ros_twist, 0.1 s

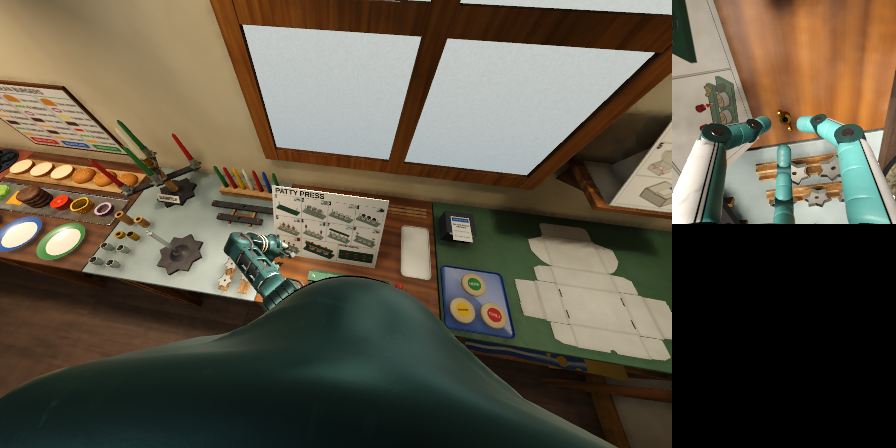R 385 301 49, 0 0 -100, -76 65 0, 36, tips 0 -26 153, 23 13 152, -23 13 152. Base. Camera 96 11 887, 50 9 -86, 17 -99 0

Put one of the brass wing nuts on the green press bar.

twist: {linear: {x: -0.010, y: -0.012, z: -0.059}, angular: {x: 0.00, y: 0.00, z: 0.00}}
gripper: {position: 0.036}
thumb: {thumb_x: 0.000, thumb_y: 0.000, thumb_z: 0.000}
index: {index_x: 0.000, index_y: 0.000, index_z: 0.000}
middle: {middle_x: 0.000, middle_y: 0.000, middle_z: 0.000}
cmd_vel: {linear: {x: 0.000, y: 0.000}, angular: {z: 0.00}}
